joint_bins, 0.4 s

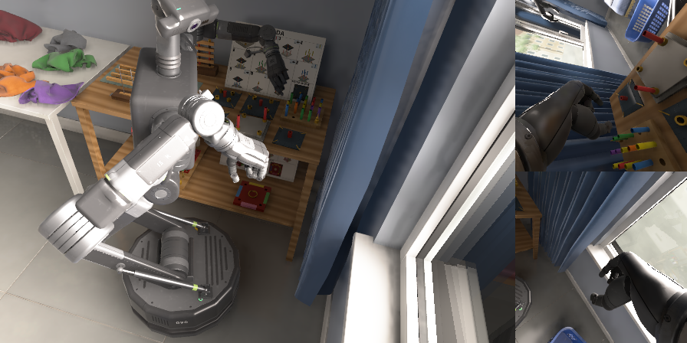R joints 80 121 -23 141 123 -82 28, 207 -336 1129, 0 0 -100, 100 9 0, 23, tips 15 20 125, 15 73 125, 7 44 74, -10 40 66, -22 39 59. L joints 39 82 -37 98 134 -66 -115, 430 351 924, 49 -26 -83, 28 95 -13, 23, tips 15 -20 124, 15 -73 125, 7 -44 72, -10 -41 64, -22 -40 58. Torso joints 249. Base. Camera 105 -950 1757, 14 70 -70, 99 -12 8

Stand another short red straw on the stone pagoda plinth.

129 128 127 129 128 128 128 62 128 128 128 128 128 128 128 128 128 128 128 128 128 128 128 180 86 112 85 76 98 206 62 128 128 128 128 128 128 127 127 128 128 129 129 129 129 129 129 128 128 128
